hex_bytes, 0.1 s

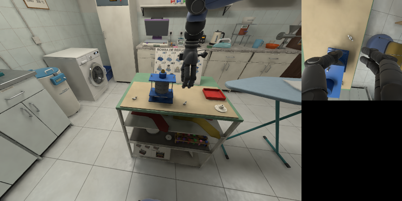R 196 280 516, 4 100 -4, -2 -4 -100, 52, tips 0 -38 176, 15 37 178, -15 36 178. Base. Camera 465, 0 63 78, 100 0 0

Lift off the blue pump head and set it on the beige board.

74C79276C8107EC83F9FA800800800800800800800800800800800800
